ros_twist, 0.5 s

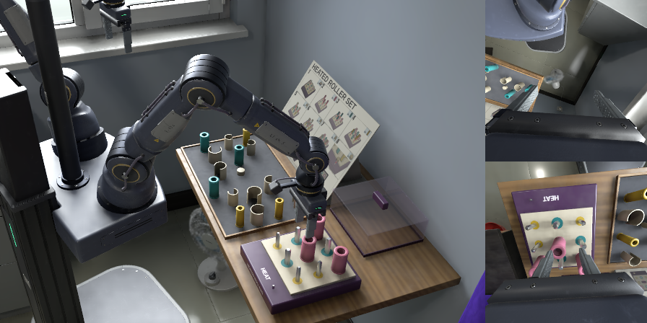R 352 -534 146, 1 0 -100, 30 95 0, 50. L 282 256 370, 0 0 -100, 0 100 0, 110. Base. Camera -458 -1268 1161, 51 62 -60, 78 -62 2

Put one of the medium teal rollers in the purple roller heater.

right_twist: {linear: {x: -0.012, y: 0.224, z: -0.007}, angular: {x: 0.00, y: 0.00, z: 0.00}}
right_gripper: {position: 0.050}
left_twist: {linear: {x: 0.000, y: 0.001, z: 0.000}, angular: {x: 0.00, y: 0.00, z: 0.00}}
left_gripper: {position: 0.110}
cmd_vel: {linear: {x: 0.000, y: 0.000}, angular: {z: 0.000}}
